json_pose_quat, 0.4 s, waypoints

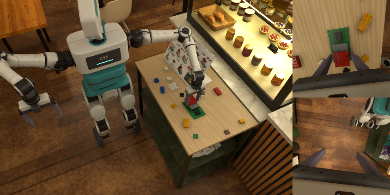R 366 -392 1150, 0 0 -100, 0 100 0, 128. L 402 497 842, 0 0 -100, 3 -100 -1, 76. Base. Camera 1146 -160 2146, -56 23 -80, 41 91 -2
{"right": {"position": [0.366, -0.392, 1.150], "rotation": [0.000, 0.001, 1.000, 0.000], "gripper": 0.128}, "left": {"position": [0.402, 0.497, 0.842], "rotation": [0.003, -1.000, -0.016, 0.001], "gripper": 0.076}, "base": [0.000, 0.000, 0.000]}

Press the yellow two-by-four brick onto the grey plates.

{"right": {"position": [0.366, -0.392, 1.151]}, "left": {"position": [0.412, 0.489, 0.868], "rotation": [0.003, -0.998, -0.059, 0.002], "gripper": 0.084}}
